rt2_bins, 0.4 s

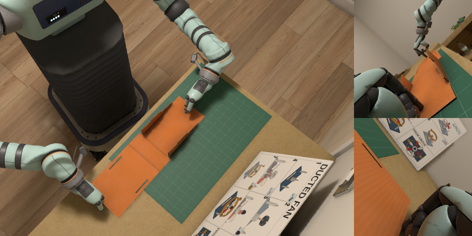R 597 -255 8, 25 -4 -97, 95 19 24, 0, tips 18 37 68, 15 38 104, 6 37 62. L 520 133 9, 18 -48 -86, -32 80 -51, 0, tips 18 -37 67, 14 -41 105, 5 -36 63. Base. Camera 866 -196 1186, -27 23 -93, 61 79 1

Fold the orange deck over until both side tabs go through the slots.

0 127 131 131 146 131 133 255 128 128 128 128 129 128 128 128 128 128 128 128 128 128 128 255 128 128 128 128 129 127 128 128 128 128 128 128
